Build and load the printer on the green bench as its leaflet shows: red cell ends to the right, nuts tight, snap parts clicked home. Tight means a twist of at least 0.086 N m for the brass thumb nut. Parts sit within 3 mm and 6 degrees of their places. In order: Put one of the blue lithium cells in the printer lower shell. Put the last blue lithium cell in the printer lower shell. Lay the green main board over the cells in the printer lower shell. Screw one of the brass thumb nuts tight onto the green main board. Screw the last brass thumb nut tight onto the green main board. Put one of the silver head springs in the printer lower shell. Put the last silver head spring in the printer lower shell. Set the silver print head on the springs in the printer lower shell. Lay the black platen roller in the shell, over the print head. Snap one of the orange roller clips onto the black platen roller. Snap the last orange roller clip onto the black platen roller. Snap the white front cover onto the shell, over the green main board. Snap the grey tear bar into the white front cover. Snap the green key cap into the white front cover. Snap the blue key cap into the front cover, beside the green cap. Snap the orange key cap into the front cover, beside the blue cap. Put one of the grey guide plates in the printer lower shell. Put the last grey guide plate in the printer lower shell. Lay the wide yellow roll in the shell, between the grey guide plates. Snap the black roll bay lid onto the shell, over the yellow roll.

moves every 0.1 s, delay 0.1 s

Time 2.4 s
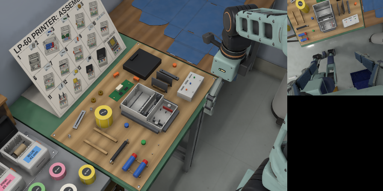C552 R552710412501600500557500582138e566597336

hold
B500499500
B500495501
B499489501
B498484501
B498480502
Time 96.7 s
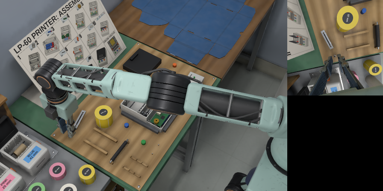C552 R433763416500600500586500449022e510670381

R500509500
R500507501
R500505501
hold
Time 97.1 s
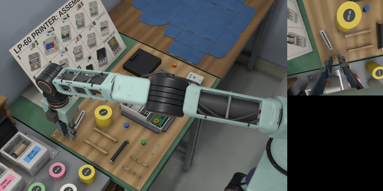C552 R433767416501600501586500449022e510672381

hold
R500500500500500501485
hold
hold
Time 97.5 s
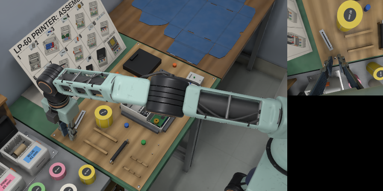C552 R433767416500600501586501449019e510672381

hold
R500500500
hold
hold
R500491500
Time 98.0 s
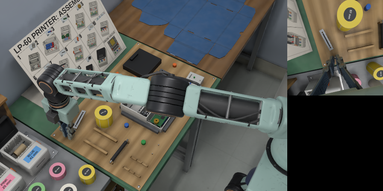C552 R433767416500600501586501449009e510672380

R501481501
R507471503500500499500
R516467507
R530471513499500498500
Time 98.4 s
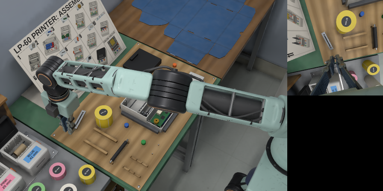C552 R435758417500600501586501449009e511667380

R543479518498500498500e513460493
R550489521498501497500
R550496521498501496500
R550500521498501496500
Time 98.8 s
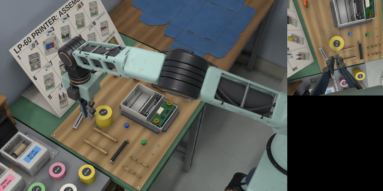C552 R454750425503600499585497448009e517649377

R552500522498501496500
R551500522498501495500
R550500522498501495500
R551500522498501496500
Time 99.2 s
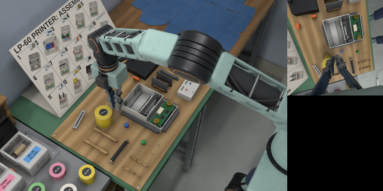C552 R476750436508600495584491447009e522640381

R551500522498501496500
R550502521498500496500
R547504520498500497500
R535509515499501498500
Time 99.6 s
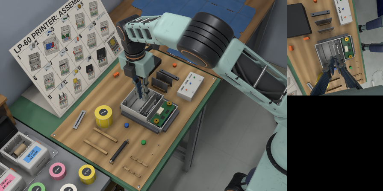C552 R498751446513599492583485447009e527634387

R521513509500501498500e497506506
R509510504500500498500
hold
hold
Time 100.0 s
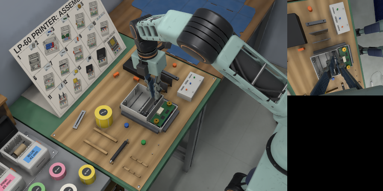C552 R506755449515598491583483446009e528634391

hold
R500504500
R500507500
R500507500
R500506500
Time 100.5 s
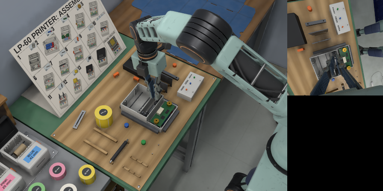C552 R507756449515598491582483446009e527635391

R500505500
R500504500
hold
hold
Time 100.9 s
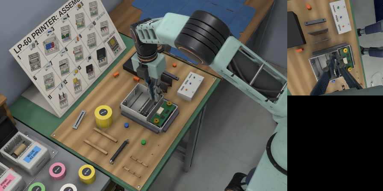C552 R507758449515598491582483446009e527637392

hold
R500500500500500500506
hold
hold
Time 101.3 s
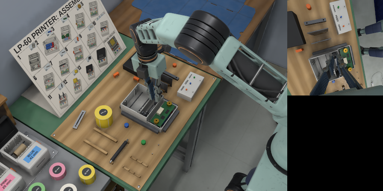C552 R507758449515598491582483446015e527637392

hold
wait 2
R500491499
R498482499
R489475497500499501500
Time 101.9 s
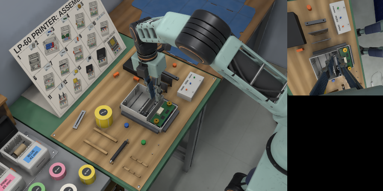C552 R506756449515598491582483446015e527636392

R476473495501498501503
R460482492501497501503
R449494489502496502507
R444501488502495503500
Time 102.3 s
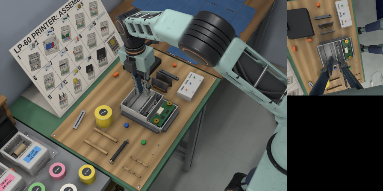C552 R493747446513599493585485449020e528633388

R443501488502494504506
R445501488502494505500
R444503488502494505500
R444507487502494505500
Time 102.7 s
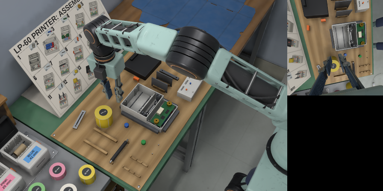C552 R468747440508600497590491456028e522642386

R445512488502494505500
R449520489501495505500
R455529491501495504500
R471532495501496503500
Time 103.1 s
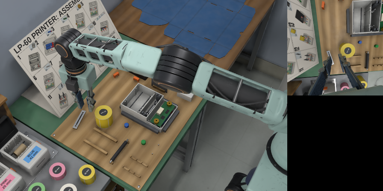C552 R445754434503600500593497464028e515657388

R487527498501498503500
R496515500
hold
hold
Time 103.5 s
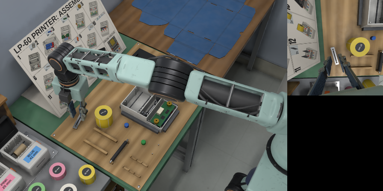C552 R440763433501600501594499467028e512668390

hold
R500504501
R500508501
R500510500
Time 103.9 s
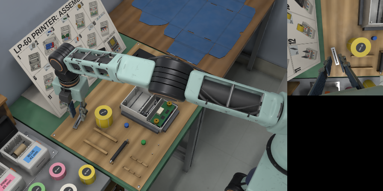C552 R440764433501600501594500467028e512668390

R500508500
R500507500
R500505500
R500503500
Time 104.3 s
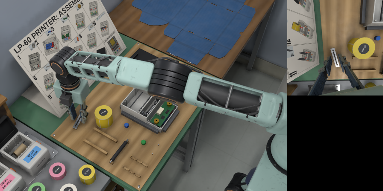C552 R440768433501600501594500467028e512671390

hold
R500500500500500500480
hold
hold
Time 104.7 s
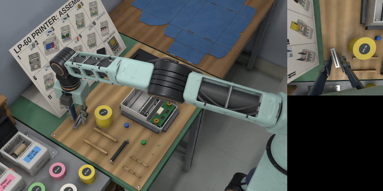C552 R440768433501600501594500467025e512671390

hold
hold
hold
hold
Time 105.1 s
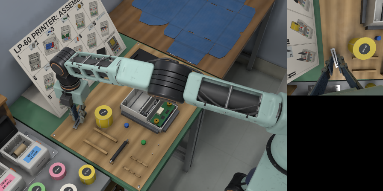C552 R440768433501600501594500467015e512671390

hold
R500491500
R502480501e502488494
R512468502
R524463502499501499500
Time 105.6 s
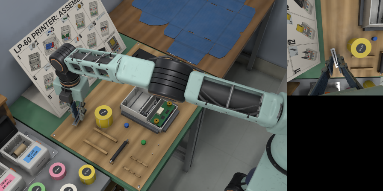C552 R440762433500600501594500467015e512668389

R540467505499504498500
R552479507499506497500
R558489507499507496500
R561495507498507496500
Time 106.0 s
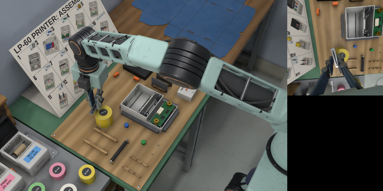C552 R459750436502600500592498461015e518648384

R562499508498507496500
R562500509498508496500
R561501508498507496500
R558504507499506496500e512485502
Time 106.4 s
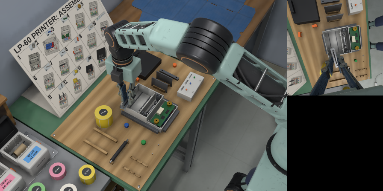C552 R486749440506600497587493451015e527634383

R544509506499505497500e506494503
R526514504499503498500
R512510502
R503504500
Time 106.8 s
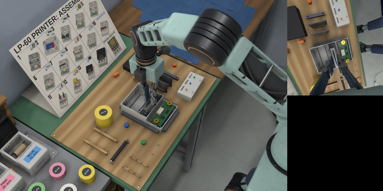C552 R503754443509599495583490446015e530630385

hold
hold
R500505500
R500509500
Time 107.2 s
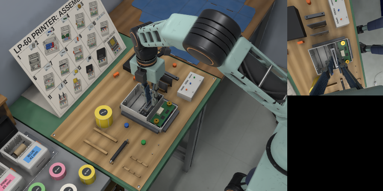C552 R503754443509599495583490446015e530630385

R500509500
R500506500
R500503500
hold
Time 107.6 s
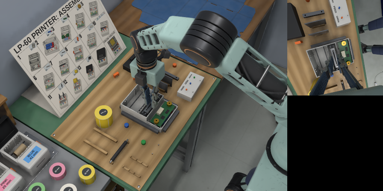C552 R503758443509599495584490446015e529632386

hold
R500500500500500500510
R500500500500500500506
hold
hold
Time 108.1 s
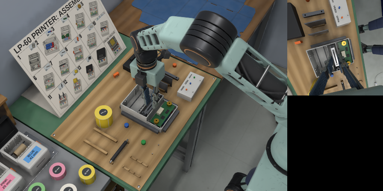C552 R503758443509599495584490446021e529632386

hold
hold
R500491500
R498483497
R489486484501500501500
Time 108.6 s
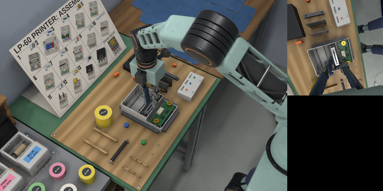C552 R503755443509599495583490446021e529631386

R479492469501500501503
R472497458501500502500
R469499454502500503505
R469500452502500503500
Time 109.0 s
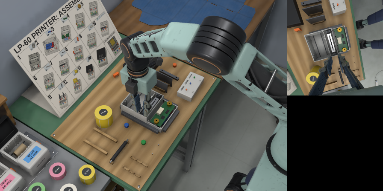C552 R493752428506600497584493446026e531628377

R469502453502500502500
R469507455502500503500e495506470
R472513457501500503500
R480518469501500502500
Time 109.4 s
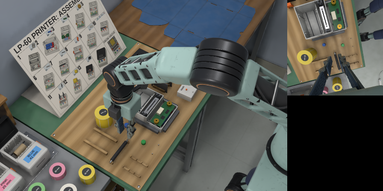C552 R480754407502600500584499445026e531628364

R489519484
R496512495500500501500
R499504499
hold
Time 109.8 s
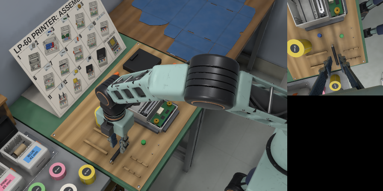C552 R476760401501600501584500446026e528633359

hold
R500506500
R500512500
R500513501
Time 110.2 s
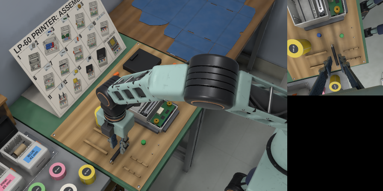C552 R476762401500600501584500446026e527633359

R500510500
R500507500
R500505500
hold
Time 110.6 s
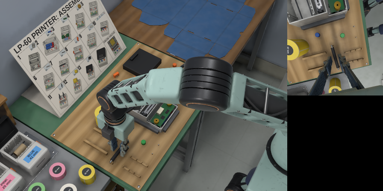C552 R476766401500600501584500446026e525636360

R500501500
R500500500500500501474
hold
hold
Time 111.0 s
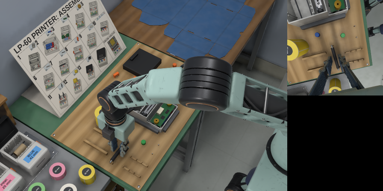C552 R476767401499600501584501446021e525636360

hold
hold
hold
hold
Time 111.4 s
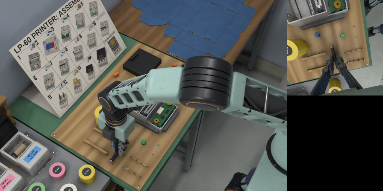C552 R476767401499600501584501446011e525636360

hold
R500491500
R501481502
R508473511499500499500
R515471522498500497500
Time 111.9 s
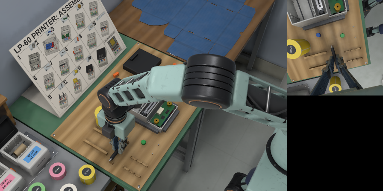C552 R476763401499600501584501446011e527633360

R522478534497500495500
R528486544496500494500
R530494548496500494500
R531498547496500493500e494509530
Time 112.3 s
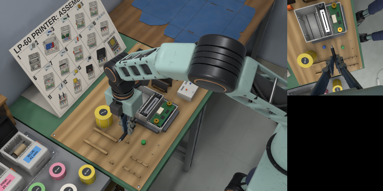C552 R485753415505600497584494446011e530629368

R531500546496500493500e493513530
R530501545496500494500
R524502536497500496500
R516504524499500497500
